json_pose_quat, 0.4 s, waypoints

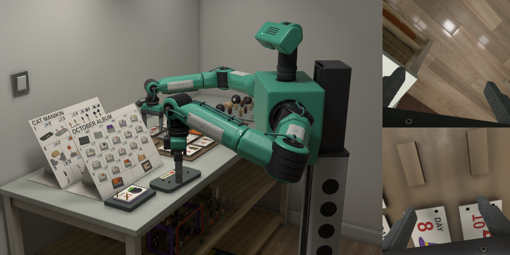R 588 -551 72, 0 1 -100, 85 -52 0, 85. L 457 406 252, 0 0 -100, 0 100 0, 110. Base. Camera 453 1839 876, -2 -95 -32, -100 2 0
{"right": {"position": [0.588, -0.551, 0.072], "rotation": [0.005, -0.873, -0.488, -0.005], "gripper": 0.085}, "left": {"position": [0.457, 0.406, 0.252], "rotation": [0.001, 0.000, -1.000, 0.000], "gripper": 0.110}, "base": [0.000, 0.000, 0.000]}

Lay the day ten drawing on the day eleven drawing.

{"right": {"position": [0.615, -0.606, 0.072], "rotation": [-0.001, -0.873, -0.488, -0.006]}}
